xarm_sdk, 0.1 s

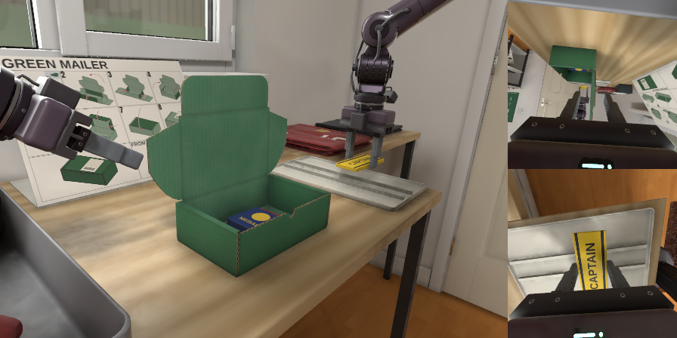R 432 -407 60, 1 0 -100, -100 5 -1, 53. L 489 155 156, 0 -86 -51, 100 0 0, 45. Base. Camera 78 354 276, 64 -70 -30, -73 -68 4
right.set_servo_cartesian([432.1, -407.4, 60.5, -179.5, 0.0, -92.7])
right.set_gripper_position(411)
left.set_servo_cartesian([489.0, 155.2, 156.2, -179.5, 59.6, 90.4])
left.set_gripper_position(345)
base.move(0.0, 0.0, 0.0)

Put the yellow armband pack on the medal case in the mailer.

right.set_servo_cartesian([423.5, -379.5, 84.4, -179.2, -0.2, -92.4])
right.set_gripper_position(349)
left.set_servo_cartesian([488.4, 155.4, 156.3, -179.6, 59.6, 90.4])
base.move(-0.1, 0.1, 0.0)
